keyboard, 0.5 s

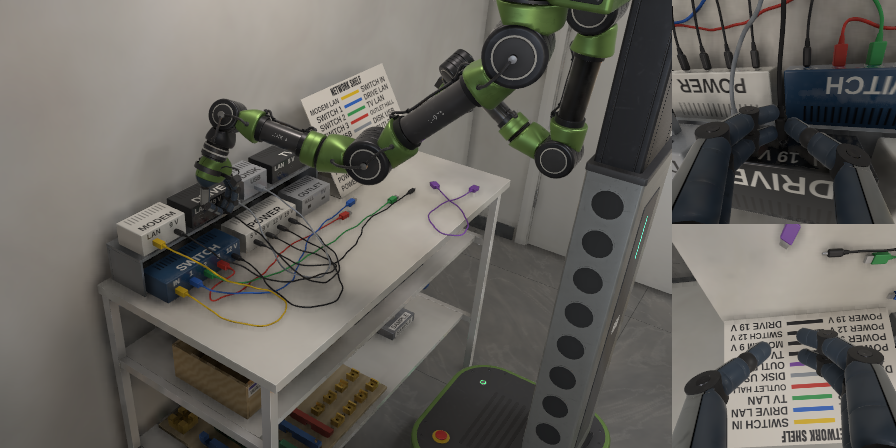R 297 793 1915, -36 90 26, -58 0 -82, 25, tips 0 -21 146, 12 20 146, -12 21 147. L -248 851 1478, 10 98 17, -68 19 -70, 5, tips 0 9 144, 12 -13 146, -12 -13 147. Base. Camera 1764, 2 51 86, 100 -3 0

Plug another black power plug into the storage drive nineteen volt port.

R> d1 L> a9 w7 x5 index 0 2 0
